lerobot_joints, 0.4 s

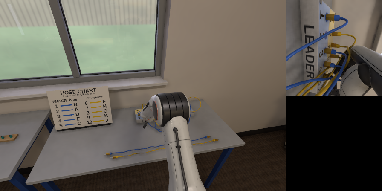R joints 0 42 97 -137 38 68, 824 -148 73, 29 -79 -55, 94 33 3, 6, tips 25 48 155, 25 87 156, 9 62 110, -14 58 93, -31 56 83. Torso joints 469. Base. Camera 30 140 774, 82 -15 -56, -18 -98 0
{"j1.pos": 0.2, "j2.pos": 42.0, "j3.pos": 96.7, "j4.pos": -137.2, "j5.pos": 37.9, "j6.pos": 68.1, "grip.pos": 4, "thumb_x.pos": 24.6, "thumb_y.pos": 47.7, "thumb_z.pos": 154.6, "index_x.pos": 25.1, "index_y.pos": 87.4, "index_z.pos": 155.9, "middle_x.pos": 9.0, "middle_y.pos": 61.9, "middle_z.pos": 109.8, "ring_x.pos": -14.1, "ring_y.pos": 57.5, "ring_z.pos": 93.1, "little_x.pos": -30.9, "little_y.pos": 56.5, "little_z.pos": 83.1, "t1.pos": 468.6, "forward.pos": 0.0, "left.pos": 0.0, "turn_left.pos": 0.0}

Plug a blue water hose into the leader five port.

{"j1.pos": 0.8, "j2.pos": 40.7, "j3.pos": 96.1, "j4.pos": -133.6, "j5.pos": 35.4, "j6.pos": 66.0, "grip.pos": 4, "thumb_x.pos": 24.7, "thumb_y.pos": 47.2, "thumb_z.pos": 154.8, "index_x.pos": 24.7, "index_y.pos": 86.7, "index_z.pos": 157.2, "middle_x.pos": 8.9, "middle_y.pos": 61.0, "middle_z.pos": 106.8, "ring_x.pos": -14.1, "ring_y.pos": 57.7, "ring_z.pos": 93.1, "little_x.pos": -29.9, "little_y.pos": 55.4, "little_z.pos": 84.4, "t1.pos": 468.5, "forward.pos": 0.1, "left.pos": 0.0, "turn_left.pos": 0.0}
